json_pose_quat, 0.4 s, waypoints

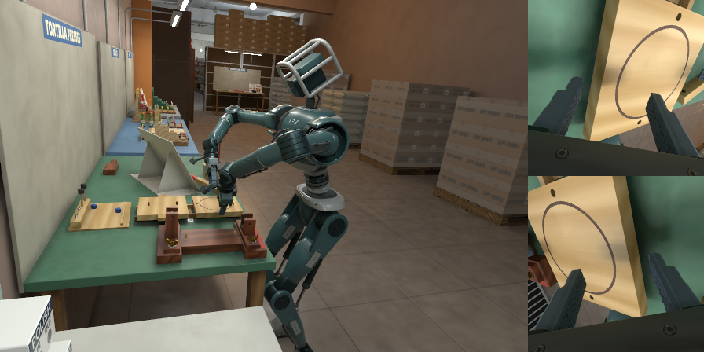R 407 -111 881, 0 59 -81, 1 -81 -59, 65. L 406 96 881, 1 -59 -81, 0 -81 59, 65. Base. Camera 645 1332 1387, -30 -91 -29, -95 29 8
{"right": {"position": [0.407, -0.111, 0.881], "rotation": [0.308, -0.951, -0.002, -0.003], "gripper": 0.065}, "left": {"position": [0.406, 0.096, 0.881], "rotation": [0.308, 0.951, 0.000, 0.004], "gripper": 0.065}, "base": [0.000, 0.000, 0.000]}

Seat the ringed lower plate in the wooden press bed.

{"right": {"position": [0.404, -0.080, 0.843], "rotation": [0.304, -0.953, 0.003, 0.002]}, "left": {"position": [0.404, 0.065, 0.843], "rotation": [0.311, 0.951, -0.003, -0.001]}}
